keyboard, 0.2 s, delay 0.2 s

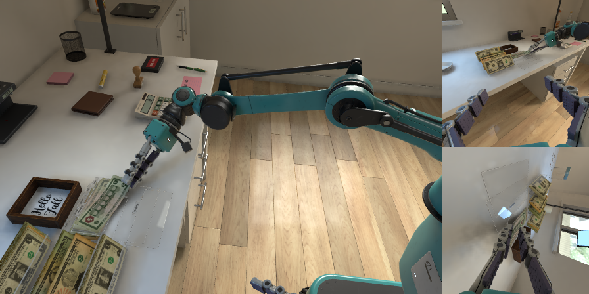R -199 611 514, -50 45 -74, -29 -89 -35, 15. L 46 535 168, -74 34 59, 57 -16 81, 116. Camera 1401, 4 69 73, 100 -5 0

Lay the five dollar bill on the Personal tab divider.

R> d8 r2 w16 i4 e3 l3 z3
